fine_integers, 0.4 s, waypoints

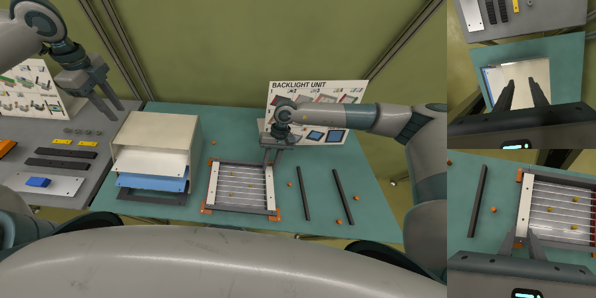R 429 -165 36, -38 0 -93, 0 100 0, 30. L 474 420 266, 0 0 -100, 100 1 0, 40. Base. Head 6 57. Camera 125 8 638, 54 5 -84, 10 -100 0
42919,-16529,3620,24,-27567,3,2973,47422,42011,26642,-22121,-22259,-37,3974,0,0,0,994,9990

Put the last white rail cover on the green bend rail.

42919,-16459,3552,23,-27563,2,4373,47431,42013,26640,-22115,-22256,-48,3973,19,-3,-1,965,9969
